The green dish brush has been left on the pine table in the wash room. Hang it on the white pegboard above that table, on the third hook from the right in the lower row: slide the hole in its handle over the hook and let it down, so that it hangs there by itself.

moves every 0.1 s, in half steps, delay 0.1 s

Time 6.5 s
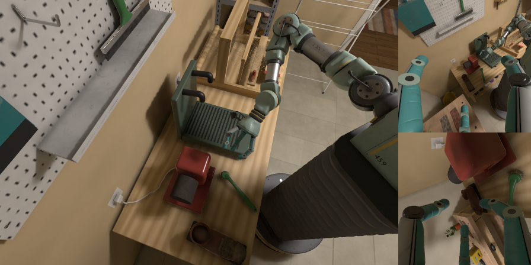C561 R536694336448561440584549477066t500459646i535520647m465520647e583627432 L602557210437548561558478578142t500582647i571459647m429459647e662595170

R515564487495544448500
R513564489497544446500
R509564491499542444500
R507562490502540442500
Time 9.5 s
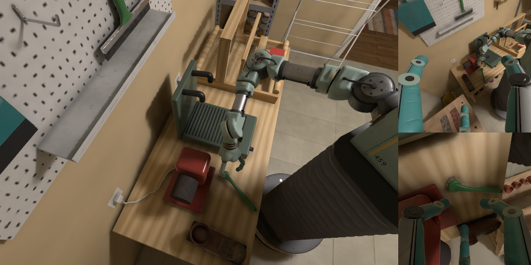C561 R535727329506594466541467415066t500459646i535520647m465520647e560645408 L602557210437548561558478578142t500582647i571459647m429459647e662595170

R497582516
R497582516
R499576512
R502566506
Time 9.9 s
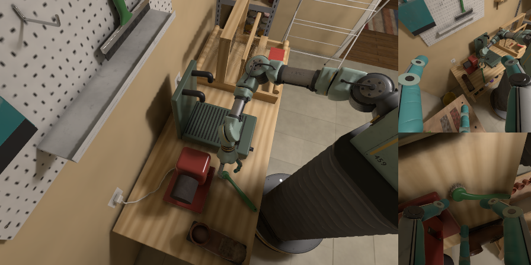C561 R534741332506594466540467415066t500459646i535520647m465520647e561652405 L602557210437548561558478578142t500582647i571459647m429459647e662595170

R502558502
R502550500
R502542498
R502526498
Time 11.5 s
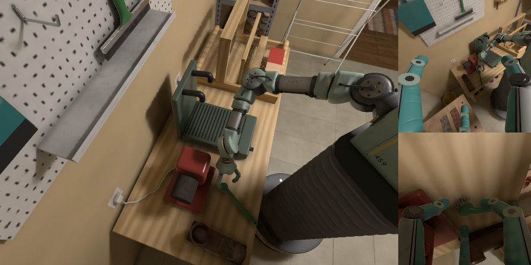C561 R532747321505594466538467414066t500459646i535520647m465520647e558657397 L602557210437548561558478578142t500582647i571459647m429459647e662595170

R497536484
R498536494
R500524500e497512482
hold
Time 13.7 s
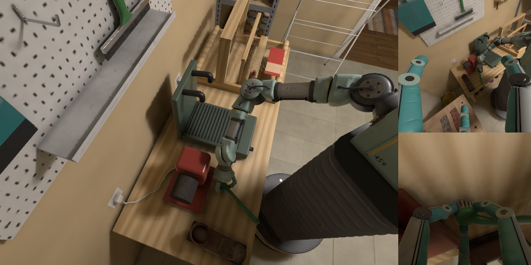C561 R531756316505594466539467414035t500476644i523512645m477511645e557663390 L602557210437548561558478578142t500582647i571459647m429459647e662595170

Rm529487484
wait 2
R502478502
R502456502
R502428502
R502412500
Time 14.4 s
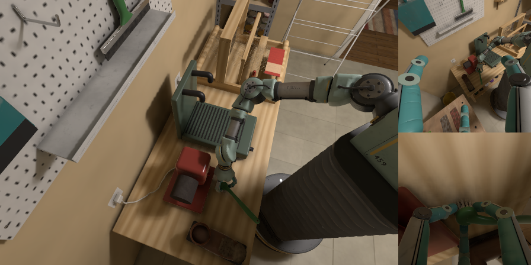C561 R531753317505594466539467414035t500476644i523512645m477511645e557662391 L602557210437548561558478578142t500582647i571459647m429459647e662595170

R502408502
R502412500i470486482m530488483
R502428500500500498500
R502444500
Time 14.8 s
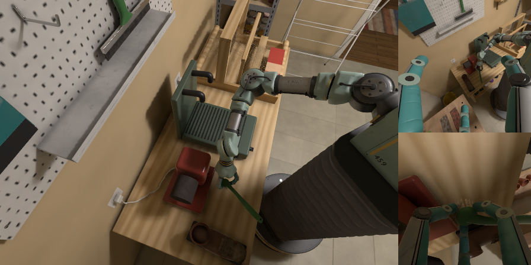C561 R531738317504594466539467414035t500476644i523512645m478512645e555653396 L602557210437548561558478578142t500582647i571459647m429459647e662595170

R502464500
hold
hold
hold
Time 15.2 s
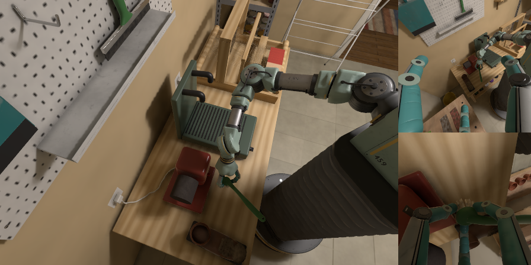C561 R531733317505594467539467414035t500476644i523512645m478512645e555651396 L602557210437548561558478578142t500582647i571459647m429459647e662595170

hold
R498478494498508500500
R495456486496518502500
R492428473494528502500i469486482m530489484
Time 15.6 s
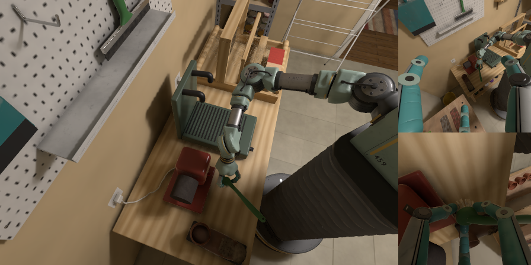C561 R531730316504594466536467413035t500476644i523512645m478512645e555650397 L602557210437548561558478578142t500582647i571459647m429459647e662595170

R490408465494536504500
R486394461494542504500
R484386461494546504500
R482382463492548503500
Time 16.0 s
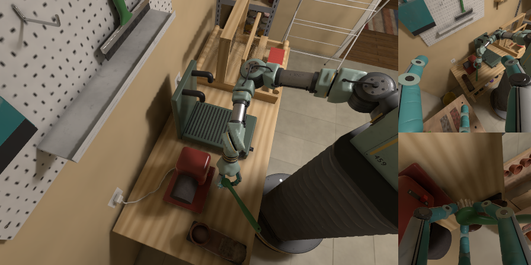C561 R528715310494593463517464408035t500476644i523513645m478512645e553644397 L602557210437548561558478578142t500582647i571459647m429459647e662595170

R480380465492548503500
R480380467492548503500
R480380471492548503500
R478380475492548503500t500519491i468486481m530488483
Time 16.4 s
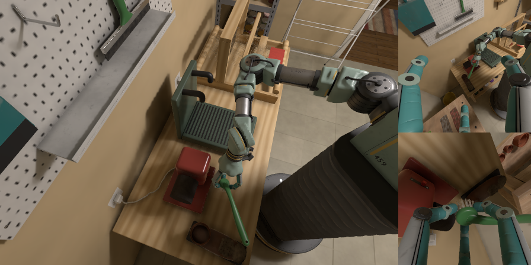C561 R525699305484591462496461408035t500476644i523513645m478513645e551639396 L602557210437548561558478578142t500582647i571459647m429459647e662595170

R477380477492548503500
R475380480492548503500
R475380484492548503500
R475380488492550503500
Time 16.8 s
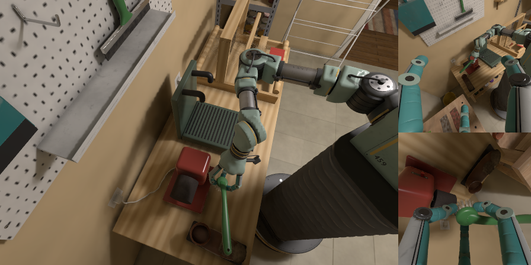C561 R520678301471589465470457415034t500476644i523513645m478512645e547628391 L602557210437548561558478578142t500582647i571459647m429459647e662595170

R475380490492550503500e484424467 Le498500500
R474378494492548503500
R474378496492548503500
R474380500492548503500
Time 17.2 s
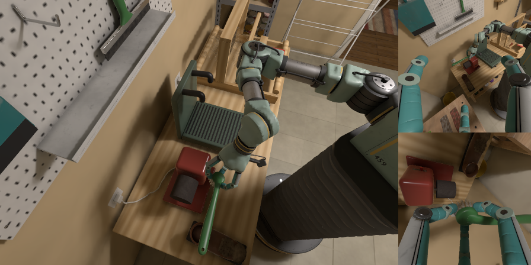C561 R515659299460587470450452428034t500476644i523513645m478512645e545616387 L602557210437548561558478578142t500582647i571459647m429459647e662595170

R476380502492548505500t500518492i467486481m531489483
R476380504492548505500
R478378507492548505500
R477380511492548503500
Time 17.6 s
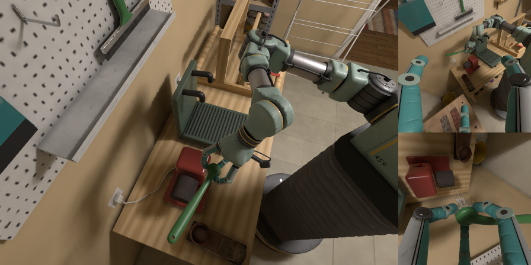C561 R510640300451585478434448446034t500476644i523513645m478513645e545602382 L602557210437548561558478578142t500582647i571459647m429459647e662595170

R479380513492548503500
R481380515492548503500
R481380515494548506500
R483380517494548506500
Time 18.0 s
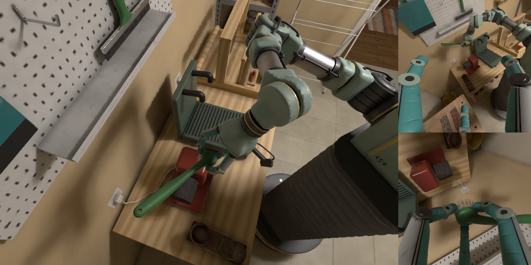C561 R506621302446583489423445467034t500476644i523513645m478513645e548588377 L602557210437548561558478578142t500582647i571459647m429459647e662595170

R483382519494548506500
R485382519492548503500
R487382521492548503500t500517492i467487481
R489382523492550505500
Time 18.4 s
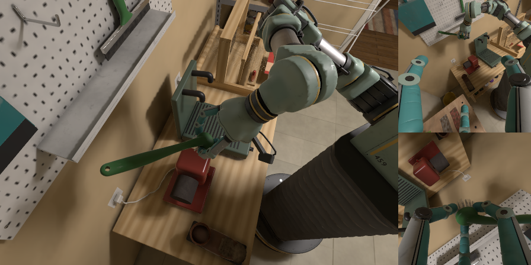C561 R504605305443582499419443487034t500476644i523513645m478513645e552577373 L602557210437548561558478578142t500582647i571459647m429459647e662595170

R491382523494550506500
R491382523494548506500
R493384524492548505500e540440430
R493384524492548505500
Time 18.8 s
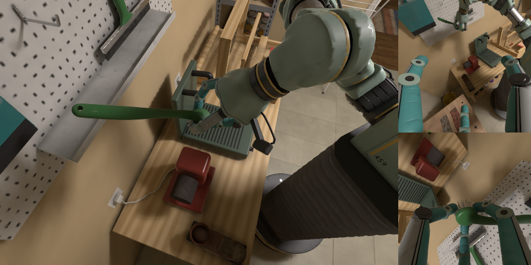C561 R501587308442581512420441512034t500476644i523513645m478513645e559564365 L602557210437548561558478578142t500582647i571459647m429459647e662595170

R495388524492548505500
R497394524494544506500
R499404522494540504500
R501424518496532504500
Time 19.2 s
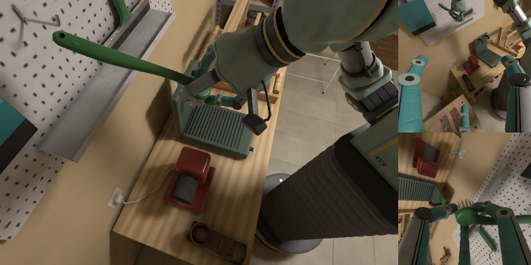C561 R500568312446581524428441536034t500476644i523513645m478513645e568554349 L602557210437548561558478578142t500582647i571459647m429459647e662595170

R501444514498524504500
R501466510
R501482508
hold
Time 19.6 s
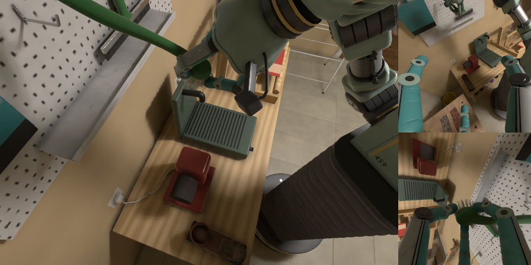C561 R500561313448580528433441544034t500476644i523513645m478513645e570553341 L602557210437548561558478578142t500582647i571459647m429459647e662595170

Rt500516493i467487480
hold
hold
hold
R504498504
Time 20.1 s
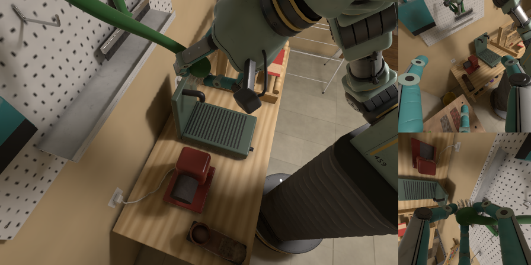C561 R500561313447580529433440544035t500476644i523513645m478513645e571553340 L602557210437548561558478578142t500582647i571459647m429459647e662595170

R506500506
R505500508
hold
hold
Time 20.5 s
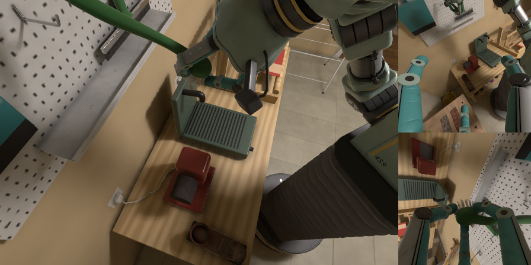C561 R500561314447580529433440544035t500476644i523513645m478513645e571552341 L602557210437548561558478578142t500582647i571459647m429459647e662595170

hold
Ri466487480m532490483
hold
R496506504
R486518507500498502500
R477530511
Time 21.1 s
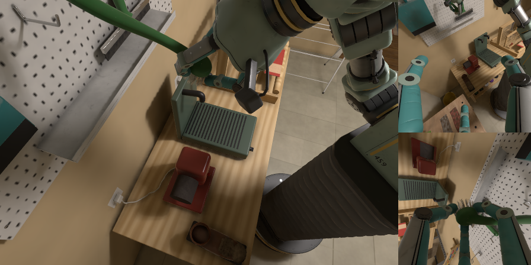C561 R500561314447580529433440544035t500476644i523513645m478513645e570553342 L602557210437548561558478578142t500582647i571459647m429459647e662595170

R473534512500496504500
R477532511
R483528509
R492520507
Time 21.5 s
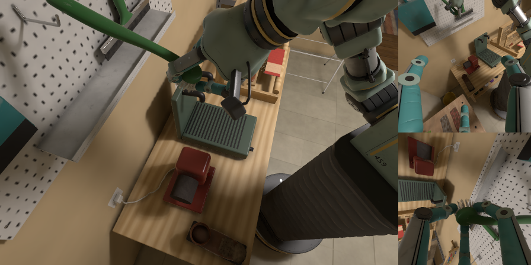C561 R495567315446579528433439543035t500476644i523513645m478513645e567555346 L602557210437548561558478578142t500582647i571459647m429459647e662595170

hold
R502504504
hold
hold
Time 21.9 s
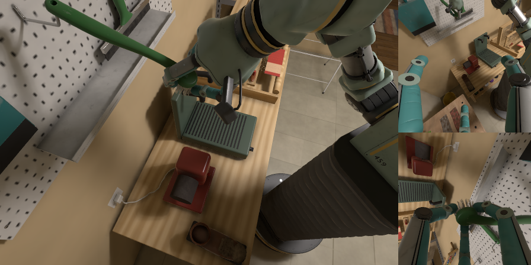C561 R494569315445579528433439543035t500476644i523513645m478513645e566556347 L602557210437548561558478578142t500582647i571459647m429459647e662595170

hold
Rt500515494i467488480m533490482
R502498504
R502498504
R502500504
R500504504
R500508506
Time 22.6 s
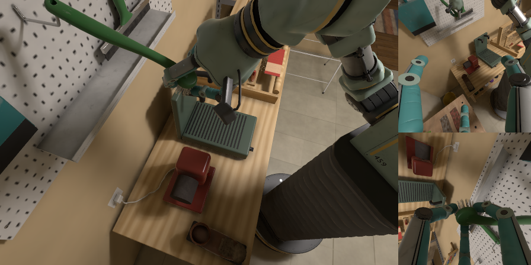C561 R494569315446579528433439543035t500476645i523513645m478513645e566556347 L602557210437548561558478578142t500582647i571459647m429459647e662595170

R498514508
R496518508
R492522507
R492522507
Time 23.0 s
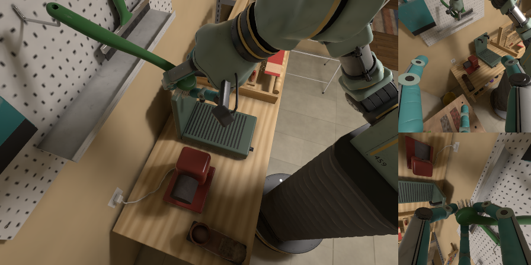C561 R493571315445579528433439543035t500476645i523513645m478513645e565557349 L602557210437548561558478578142t500582647i571459647m429459647e662595170

R492518507
R494514508498498500500
hold
R500504506
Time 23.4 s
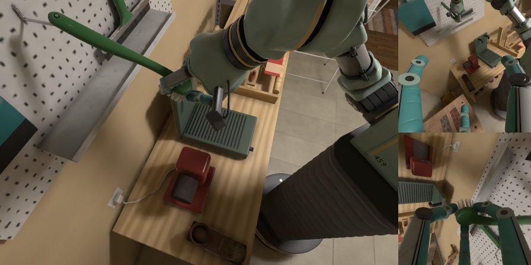C561 R492574316446579528433439543035t500476645i523513645m478513645e563558350 L602557210437548561558478578142t500582647i571459647m429459647e662595170

R502500504500500500500
hold
hold
hold
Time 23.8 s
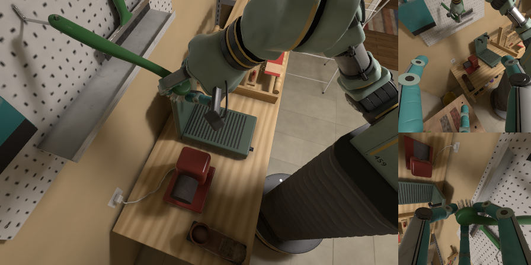C561 R491575316446579527433439543035t500476645i523513645m478513645e563559351 L602557210437548561558478578142t500582647i571459647m429459647e662595170

R498508502502500504500
R494520504503500510500
R486534505505502518500
R480542507504502524500
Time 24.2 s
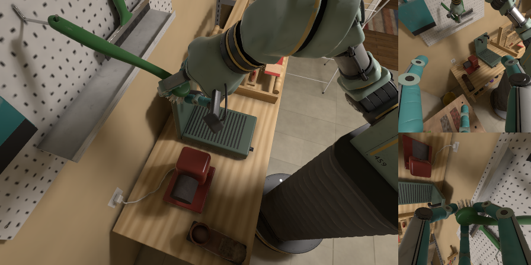C561 R490577316443577528435437542035t500476645i523514645m478513645e562560353 L602557210437548561558478578142t500582647i571459647m429459647e662595170

R474546506506502528500
R469548508506502530500t500514494i466488480m533491482
R467546508506502530500
R465544508506502530500
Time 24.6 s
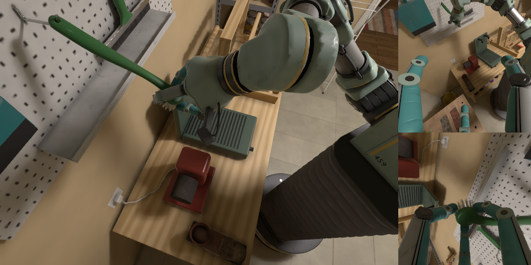C561 R486584317433567532446426540035t500476645i523514645m478513645e559564358 L602557210437548561558478578142t500582647i571459647m429459647e662595170

R463542508506502530500
R461542510506502530500
R459540511506502530500
R457538511506502530500
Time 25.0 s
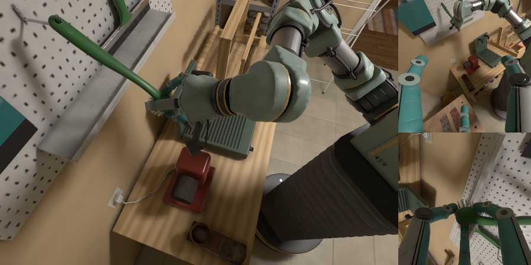C561 R480590317424555535458418538035t500476645i523513645m478513645e556567360 L602557210437548561558478578142t500582647i571459647m429459647e662595170

R457534513506502528500
R455532513506502530500i466488479
R453530513506500530500
R451528513506500530500
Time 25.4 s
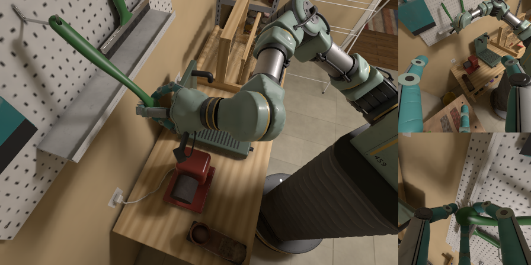C561 R471597319416539538474410536034t500476645i523513645m478513645e552574361 L602557210437548561558478578142t500582647i571459647m429459647e662595170

R449526515506500530500i467489480
R449522515506500530500
R453516513504502524500
R461510512503500518500
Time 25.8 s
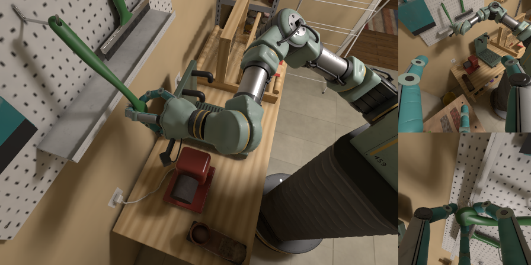C561 R463601321411524539489406532034t500476645i523513645m478513645e548581360 L602557210437548561558478578142t500582647i571459647m429459647e662595170

R476502506
R488496503498500506500
R496494504
hold
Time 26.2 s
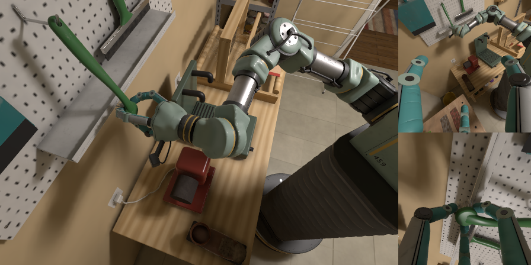C561 R458603321410518540495405532034t500476645i522513644m478512645e547583359 L602557210437548561558478578142t500582647i571459647m429459647e663595170

R502494504500500500500
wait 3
R504494502498500500500
R504494502498500498500
R502496502498500496500
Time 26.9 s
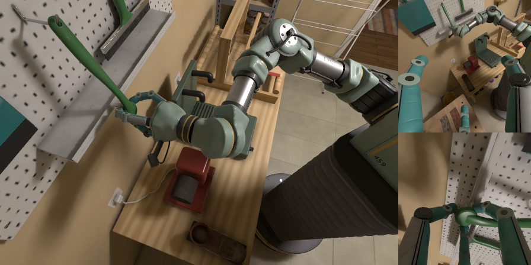C561 R458603321410519540494406532034t500475645i522513644m478512645e547583359 L602557210437548561558478578142t500582647i571459647m429459647e663595170

R502496504498500496500
R502498504498500496500
Rt500515493i468489482m534493482
hold
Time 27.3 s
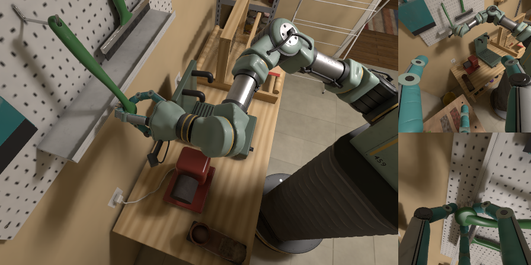C561 R458603321411521539493406533034t500476645i522513644m478512645e547583359 L602557210437548561558478578142t500582647i571459647m429459647e663595170

Ri468490482
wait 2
Rt500507497i483494493m517494493
Rt500499500i499500500m501500500
Rt500498500i501501500m499501500
Rt500498500i501501500m498502500
Rt500497500i502502500m498502500
Rt500491500i507505500m494505500
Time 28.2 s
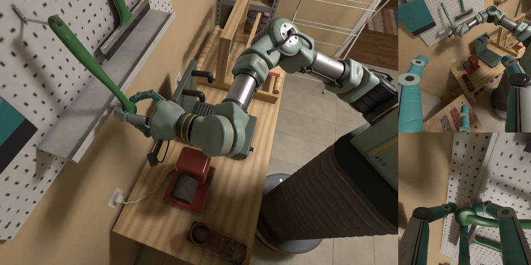C561 R458603322411521539492406533039t500473645i524513645m475513645e547583359 L602557210437548561558478578142t500582647i571459647m429459647e662595170

Rt500487501i509506501m492505501
Rt500491501
Ri504502502m496503501
hold
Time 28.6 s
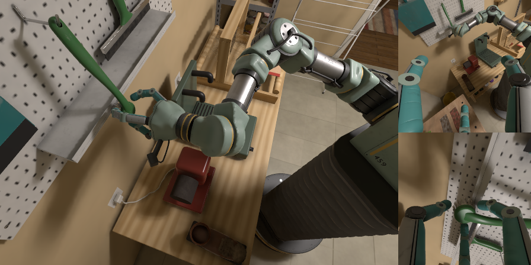C561 R458603321411522539492406533060t500461646i533519646m467518646e547583359 L602557210437548561558478578142t500582647i571459647m429459647e662595170

R514496499t500499500i501501501m498501500
R533492490
R553486479t500494500i505503500m494503500
R570482472
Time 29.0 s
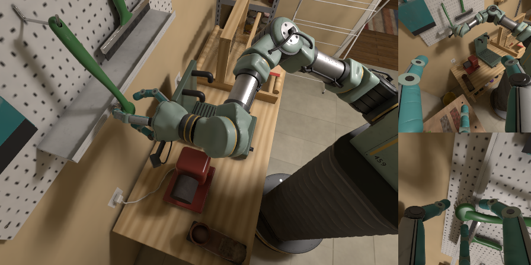C561 R460602320411522539492406533063t500460646i534520647m466519646e547583359 L602557210437548561558478578142t500582647i571459647m429459647e662595170

R584480467t500493500i507504500m493504500
R598482464t500493500i507504500m494504500
R605484462t500493500i507504500m494504500
R604486464t500492500i507504500m493504500
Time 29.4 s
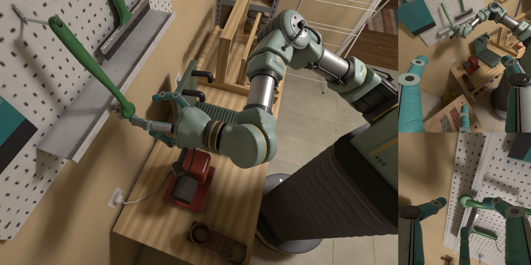C561 R476600314410521539492406533082t500451646i542525647m458524646e550576358 L602557210437548561558478578142t500582647i571459647m429459647e662595170

R592488470t500494500i506503500m494503500e535442460
R576490473t500492500i508504500m492505500e553422447
R551492485t500494500e562420446
Re547444459
